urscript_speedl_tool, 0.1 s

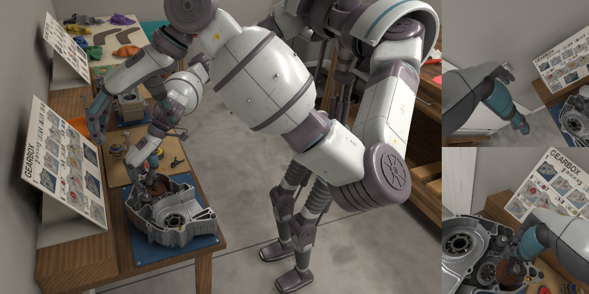R -231 765 788, -1 100 -5, -82 -3 -57, 2, tips 22 42 153, 24 72 155, 9 56 79. L -156 375 548, 0 100 0, 94 0 35, 119, tips 22 14 152, 30 -130 154, 6 -130 154. Base. Camera 895, 2 61 79, 100 -3 0

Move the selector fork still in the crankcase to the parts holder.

speedl(in_tool([-0.041, -0.024, -0.083, 0.00, 0.00, 0.00]), a=5) # right
rq_move(255) # right
set_thumb([0.000, 0.000, 0.000]) # right
set_index([0.000, 0.000, 0.000]) # right
set_middle([0.000, 0.000, 0.000]) # right
speedl(in_tool([0.000, 0.000, 0.000, 0.00, 0.00, 0.00]), a=5) # left
rq_move(0) # left
set_thumb([0.000, 0.000, 0.000]) # left
set_index([0.000, 0.000, 0.000]) # left
set_middle([0.000, 0.000, 0.000]) # left
set_base([0.000, 0.000, 0.00])
